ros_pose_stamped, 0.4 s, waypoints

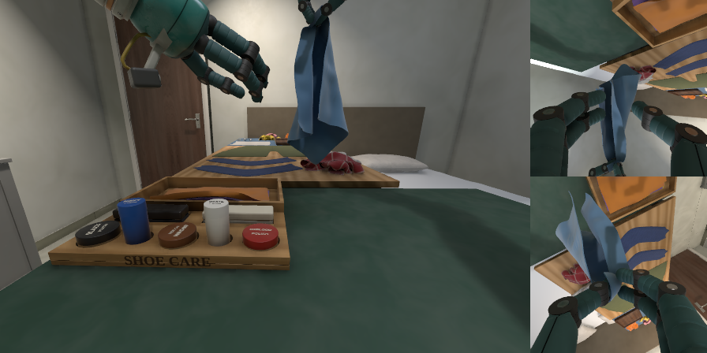R 630 -93 1180, 48 18 -86, 26 90 34, 0, tips 0 -8 145, 12 5 145, -12 6 145. L 515 28 1035, 60 -64 -48, 73 68 0, 30, tips 0 24 145, 12 -23 147, -12 -23 146. Base. Head 0 15. Camera 193 0 986, 97 0 -26, 0 -100 0
right_pose: {position: {x: 0.6302, y: -0.0932, z: 1.1798}, orientation: {x: 0.172, y: 0.948, z: 0.139, w: 0.230}}
right_gripper: {position: 0.0000}
right_thumb: {thumb_x: 0.0000, thumb_y: -0.0084, thumb_z: 0.1453}
right_index: {index_x: 0.0115, index_y: 0.0051, index_z: 0.1447}
right_middle: {middle_x: -0.0115, middle_y: 0.0058, middle_z: 0.1446}
left_pose: {position: {x: 0.5150, y: 0.0284, z: 1.0355}, orientation: {x: 0.343, y: 0.790, z: -0.203, w: 0.466}}
left_gripper: {position: 0.0298}
left_thumb: {thumb_x: 0.0000, thumb_y: 0.0240, thumb_z: 0.1451}
left_index: {index_x: 0.0115, index_y: -0.0230, index_z: 0.1471}
left_middle: {middle_x: -0.0115, middle_y: -0.0229, middle_z: 0.1464}
base: {forward: 0.0000, left: 0.0000, turn_left: 0.000}
head: {pan: -0.001, tilt: 0.262}

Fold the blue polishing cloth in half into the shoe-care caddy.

right_pose: {position: {x: 0.6357, y: -0.0968, z: 1.1802}, orientation: {x: 0.266, y: 0.928, z: 0.150, w: 0.215}}
right_thumb: {thumb_x: 0.0000, thumb_y: -0.0072, thumb_z: 0.1440}
right_index: {index_x: 0.0115, index_y: 0.0043, index_z: 0.1437}
right_middle: {middle_x: -0.0115, middle_y: 0.0044, middle_z: 0.1441}
left_pose: {position: {x: 0.5153, y: 0.0191, z: 1.0379}, orientation: {x: 0.327, y: 0.794, z: -0.197, w: 0.474}}
left_gripper: {position: 0.0301}
left_thumb: {thumb_x: 0.0000, thumb_y: 0.0242, thumb_z: 0.1452}
left_index: {index_x: 0.0115, index_y: -0.0229, index_z: 0.1472}
left_middle: {middle_x: -0.0115, middle_y: -0.0236, middle_z: 0.1465}
base: {forward: 0.0000, left: -0.0002, turn_left: 0.000}
